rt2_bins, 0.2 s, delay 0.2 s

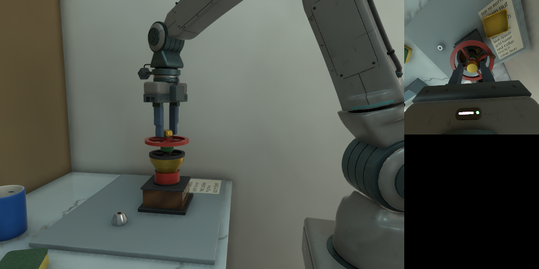R 510 -134 208, 0 0 -100, -35 -94 0, 40. Camera 257 504 316, 24 -96 -17, -97 -25 1

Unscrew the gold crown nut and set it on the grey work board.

0 128 128 128 127 128 127 255
